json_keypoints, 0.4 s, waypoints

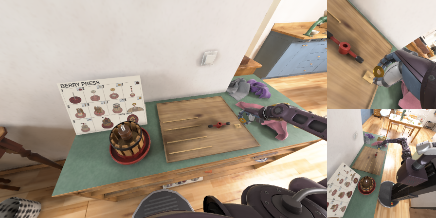R 416 -543 875, 0 0 -100, 100 -2 0, 30, tips 13 17 105, 20 60 105, 5 59 105, -9 35 50, -18 34 45. Base. Camera 128 -19 1384, 67 -13 -73, -19 -98 0
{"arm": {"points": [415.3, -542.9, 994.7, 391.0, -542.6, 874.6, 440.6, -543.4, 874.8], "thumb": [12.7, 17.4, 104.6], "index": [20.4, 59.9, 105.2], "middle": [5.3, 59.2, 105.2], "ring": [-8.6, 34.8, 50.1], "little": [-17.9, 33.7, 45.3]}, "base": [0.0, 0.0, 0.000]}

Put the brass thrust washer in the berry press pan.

{"arm": {"points": [433.5, -400.3, 1027.4, 417.1, -400.1, 907.3, 451.4, -396.8, 907.5], "thumb": [12.7, 24.8, 103.6], "index": [19.4, 55.9, 104.2], "middle": [5.3, 56.0, 104.1], "ring": [-8.6, 34.8, 49.1], "little": [-17.5, 33.7, 45.3]}, "base": [0.0, -0.1, 0.000]}
